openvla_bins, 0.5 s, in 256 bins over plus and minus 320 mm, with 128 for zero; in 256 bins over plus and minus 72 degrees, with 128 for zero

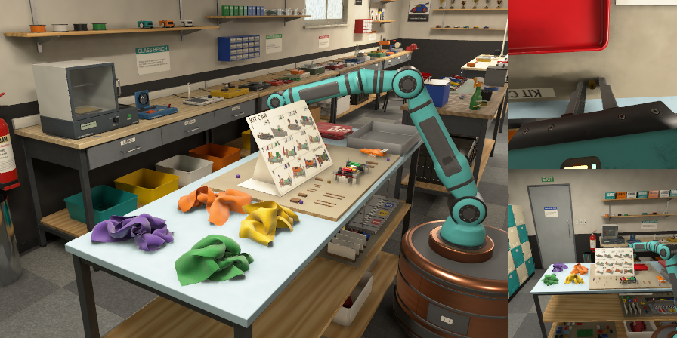R 106 -94 2032, 0 94 33, -37 31 -88, 26. Base. Camera 618, 0 -94 -33

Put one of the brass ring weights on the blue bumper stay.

128 128 128 128 128 128 0 128 128 128
